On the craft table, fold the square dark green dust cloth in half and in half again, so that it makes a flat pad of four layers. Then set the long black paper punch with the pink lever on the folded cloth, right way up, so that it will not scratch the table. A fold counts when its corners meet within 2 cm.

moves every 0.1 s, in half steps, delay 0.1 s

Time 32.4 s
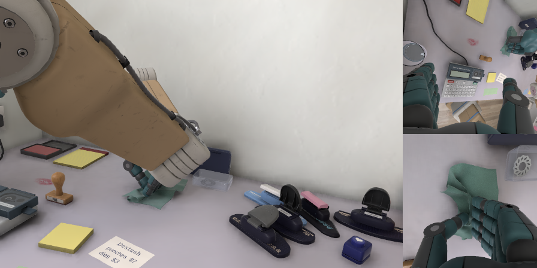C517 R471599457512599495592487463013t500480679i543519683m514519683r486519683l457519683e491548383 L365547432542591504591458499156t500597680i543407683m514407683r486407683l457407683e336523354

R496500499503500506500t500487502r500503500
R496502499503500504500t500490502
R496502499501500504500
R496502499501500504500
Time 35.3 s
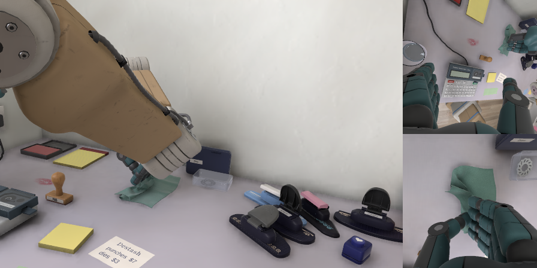C517 R464593460511599495592487462000t500492678i543506683m514506683r486506683l457506683e486547387 L365547432542591504591458499156t500597680i543407683m514407683r486407683l457407683e336524354

Rt500509495i500496498m500497498r500497498l500496498
Rt500503498i500498499m500499499r500499499l500498499
Rt500498500i500500501m500502500r500502500l500500501
Rt500497501m500502501r500502501
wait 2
R497506496
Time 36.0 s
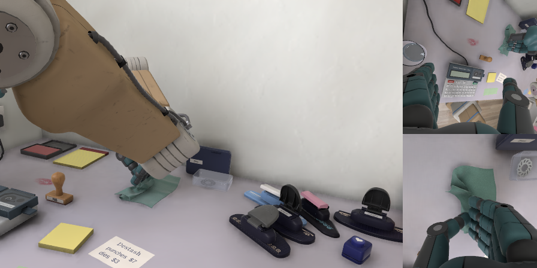C517 R464593460512599495592487462000t500489679i543508684m514508684r486508684l457508684e486547387 L365547432542591504591458499156t500597680i543407683m514407683r486407683l457407683e336524354

R497518496t500501500i500499499
R497522496l500499499
R500518498m500500499r500500499
R500510498t500505498i500497499m500498499r500498499l500497499
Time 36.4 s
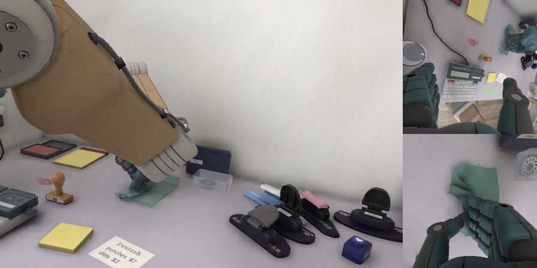C517 R464597460512599495592487462000t500489679i543508683m514508683r486508683l457508683e484549386 L365547432542591504591458499156t500597680i543407683m514407683r486407683l457407683e336524354

Rt500515493i500493497m500494497r500494497l500493497
Rt500524487i500489495m500489495r500489495l500489495
Rt500524487i500489495m500489495r500489495l500489495
hold
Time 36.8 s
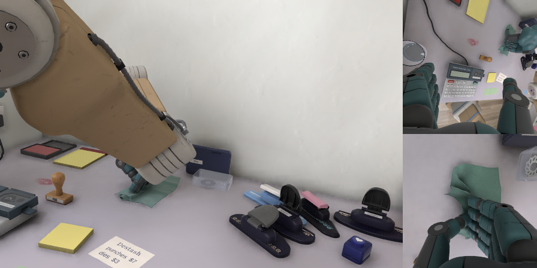C517 R464598460512599495592487462000t500493678i543506682m514506683r486506683l457506682e484549386 L365547432542591504591458499156t500597680i543407683m514407683r486407683l457407683e336523354

hold
R499498496
R499502496
R499504496
R499504496
hold
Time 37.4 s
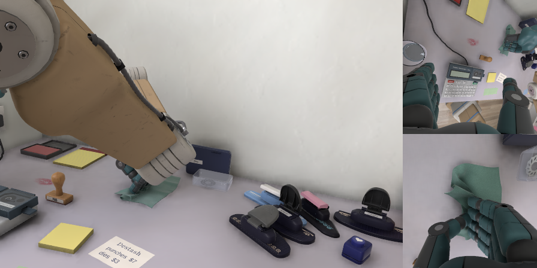C517 R464599460512599495592487462000t500493678i543506682m514506682r486506682l457506682e484549386 L365547432542591504591458499156t500597680i543407683m514407683r486407683l457407683e336523354

hold
hold
hold
R501502496503500506500t500519489i500492496m500492496r500492496l500492496
R501500496506500513500t500505496i500501499m500501499r500501499l500501499
